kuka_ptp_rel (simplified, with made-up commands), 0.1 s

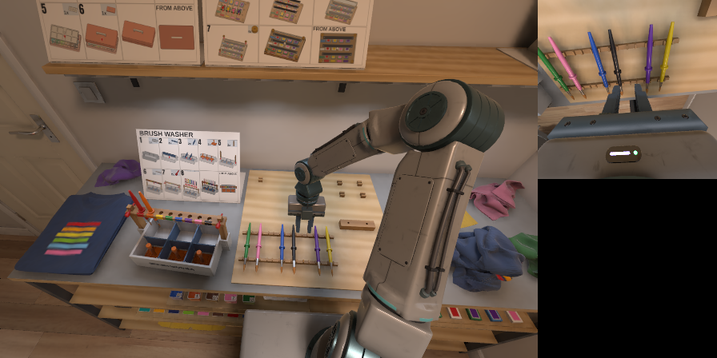R joints 25 39 41 121 -32 46 39, 430 58 131, -23 -1 -97, -2 -100 2, 26. Torso joints 609. Base. Camera 4 153 802, 69 3 -72, 5 -100 0

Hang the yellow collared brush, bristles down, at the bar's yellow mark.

PTP_REL {A1 1.19, A2 3.14, A3 -1.35, A4 -3.37, A5 0.23, A6 3.32, A7 -3.43}
GRIP(28.8)
